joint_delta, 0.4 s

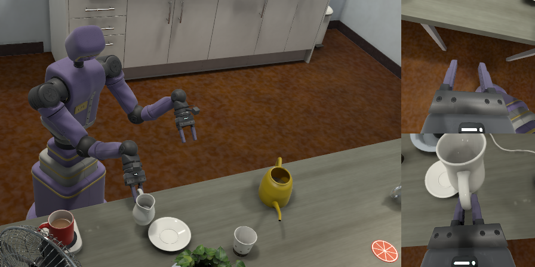R joints 50 -12 -1 85 143 77 27, 556 -175 105, 70 -41 -58, -51 -86 0, 12. L joints 40 8 20 106 31 -100 148, 479 215 101, 67 -33 -67, -44 -90 0, 41. Torso joints 237. Camera 1252 -1083 1334, -38 68 -62, 80 58 15

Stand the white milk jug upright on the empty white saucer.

R580546509296646304418489 L500500500501500500500500
